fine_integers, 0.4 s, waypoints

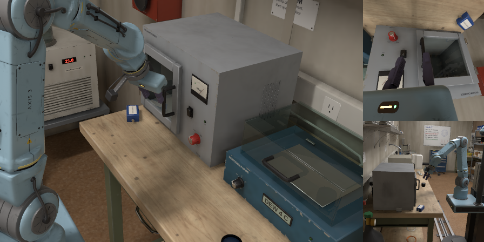R 460 191 1105, 42 14 -90, -36 93 -2, 40. Camera -26 -685 1646, 48 70 -53, 84 -55 4
45979,19059,110505,-4997,26409,866,3988

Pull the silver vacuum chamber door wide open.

45966,20502,109705,-4153,26486,968,3987
